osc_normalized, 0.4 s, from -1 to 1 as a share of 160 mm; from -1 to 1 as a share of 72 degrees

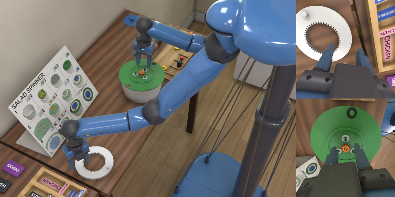R 509 -29 171, 1 1 -100, -98 -17 -1, 42. L 510 522 56, 0 0 -100, 51 86 0, 56. Base. Camera -179 1187 1458, 32 -59 -74, -88 -48 0

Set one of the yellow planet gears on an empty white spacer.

[-0.053, -0.449, 0.000, -0.006, -0.027, 0.487, -0.10, 0.000, 0.000, 0.000, 0.000, 0.000, 0.000, -0.20, 0.000, 0.000, 0.000]
